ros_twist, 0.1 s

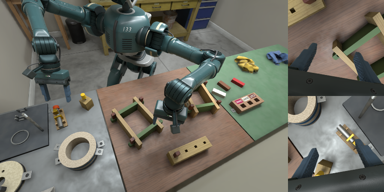R 571 -16 153, 37 18 -91, 42 -91 -1, 76. L 456 431 130, 0 0 -100, 18 -98 0, 76. Base. Camera 747 428 634, -59 -21 -78, -43 90 8

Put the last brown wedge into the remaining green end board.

right_twist: {linear: {x: 0.000, y: 0.000, z: 0.000}, angular: {x: 0.00, y: 0.00, z: 0.00}}
right_gripper: {position: 0.076}
left_twist: {linear: {x: 0.048, y: 0.065, z: 0.011}, angular: {x: 0.02, y: -0.04, z: 1.56}}
left_gripper: {position: 0.076}
cmd_vel: {linear: {x: 0.000, y: 0.000}, angular: {z: 0.00}}
